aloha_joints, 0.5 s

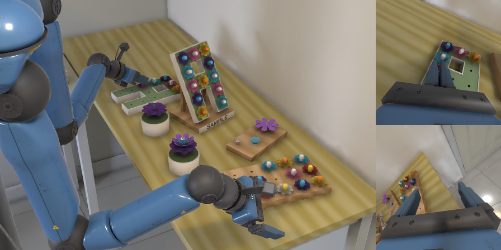R joints 9 0 122 18 -76 -170, 568 -229 129, 74 18 -65, -11 -92 -38, 94. L joints 67 -7 112 30 -59 144, 349 605 53, 66 47 -58, 58 -81 0, 9. Torso joints 685. Base. Camera 252 -1011 922, 13 82 -55, 98 -17 -2
[1.169, -0.120, 1.958, 0.519, -1.031, 2.513, 0.10, 0.165, 0.007, 2.126, 0.312, -1.326, -2.967, 1.00, 0.685, 0.000, 0.000, 0.000]

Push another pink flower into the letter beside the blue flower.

[1.169, -0.120, 1.957, 0.519, -1.030, 2.512, 0.28, 0.164, 0.007, 2.126, 0.312, -1.326, -2.967, 1.00, 0.685, 0.000, 0.000, 0.000]
